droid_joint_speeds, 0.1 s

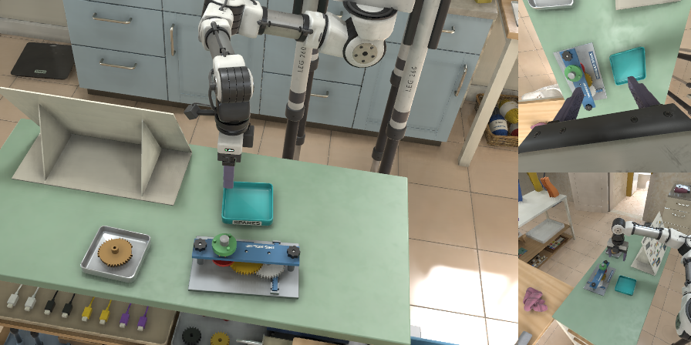R joints 78 101 -78 100 103 -100 -76, 684 -227 1081, 0 -1 -100, -99 -17 0, 80. Torso joints 682. Base. Camera 1568 -23 2008, -69 -11 -72, -22 97 6

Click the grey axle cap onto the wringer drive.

done
